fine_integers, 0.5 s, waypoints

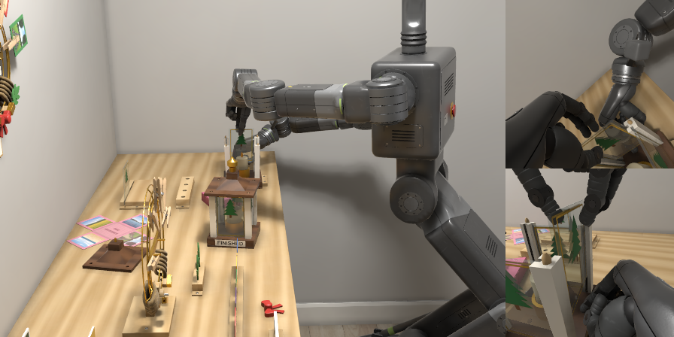R 596 -189 34, -9 67 -73, 91 36 21, 0, tips 21 44 80, 17 47 124, 6 43 74, -10 40 66, -22 39 60. L 592 -178 169, 16 1 -99, -46 89 -6, 18, tips 15 -30 124, 24 -64 125, 7 -63 126, -10 -40 66, -22 -39 60. Base. Camera -328 1759 752, 39 -86 -32, -91 -41 -2
59604,-18924,3402,-13532,-21646,-7694,0,2092,4377,8044,1734,4692,12421,573,4328,7383,-1008,4015,6594,-2223,3885,5979,59212,-17845,16878,-7149,28989,-404,1827,1480,-3014,12414,2350,-6363,12505,686,-6321,12554,-961,-4008,6612,-2164,-3928,5958,0,0,0

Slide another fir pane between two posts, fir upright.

59412,-18881,2108,-13608,-21670,-7451,0,2117,4403,7982,1436,6297,12823,571,4324,7383,-1011,4012,6659,-2227,3873,6029,59101,-18055,15995,-7133,28715,-232,1850,1460,-2999,12413,2348,-6370,12504,684,-6328,12552,-962,-4010,6626,-2163,-3923,5893,0,0,-2
